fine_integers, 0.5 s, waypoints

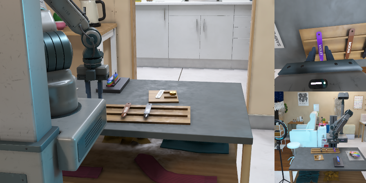R 400 -21 58, 0 -1 -100, 4 -100 1, 31. Base. Camera -912 -427 508, 94 17 -30, 18 -98 -2
39974,-2146,5800,31344,640,-15,3103,0,0,0

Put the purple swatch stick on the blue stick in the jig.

39935,-2142,2756,31341,636,-12,3103,5,0,-1
